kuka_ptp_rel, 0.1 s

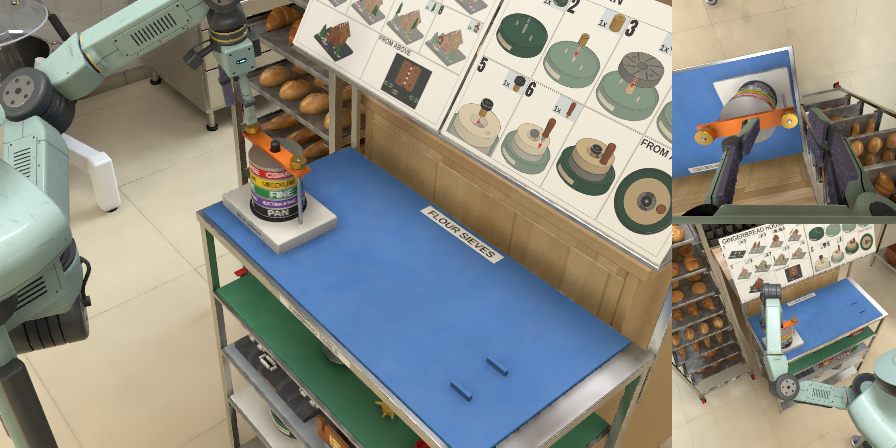R joints -58 113 64 85 73 110 168, 730 97 239, 14 3 -99, 38 92 8, 61. Torso joints 572. Camera -110 -838 962, 59 50 -63, 65 -76 0

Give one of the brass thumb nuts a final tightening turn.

PTP_REL {A1 -2.97, A2 0.18, A3 -2.70, A4 4.83, A5 0.86, A6 -1.62, A7 -1.79}
GRIP(69.6)
